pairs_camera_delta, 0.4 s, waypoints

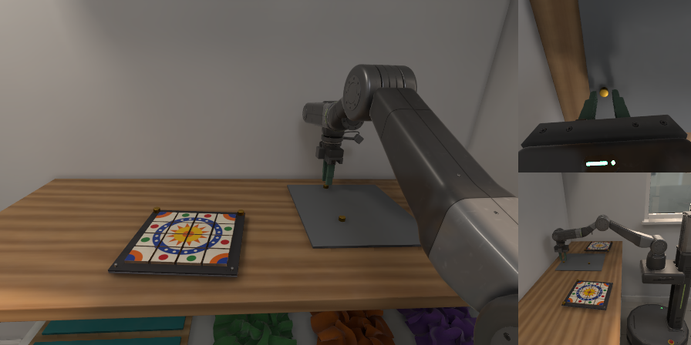R 232 24 970, -3 94 34, 10 34 -93, 27. Base. Camera 387, 3 -94 -34

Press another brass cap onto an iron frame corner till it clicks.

position x=-2 y=+13 z=+6 grip=-18
